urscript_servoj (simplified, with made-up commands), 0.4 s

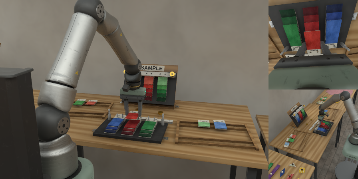R joints 14 28 -1 108 0 44 -15, 516 -122 73, 0 0 -100, -1 100 0, 51. Torso joints 512. Base. Camera -618 -448 533, 92 26 -28, 27 -96 -1
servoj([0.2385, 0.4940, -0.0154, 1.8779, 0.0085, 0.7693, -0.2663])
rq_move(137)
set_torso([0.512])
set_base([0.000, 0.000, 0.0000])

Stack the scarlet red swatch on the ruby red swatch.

servoj([0.2399, 0.5156, -0.0154, 1.8918, 0.0089, 0.7334, -0.2679])
rq_move(148)
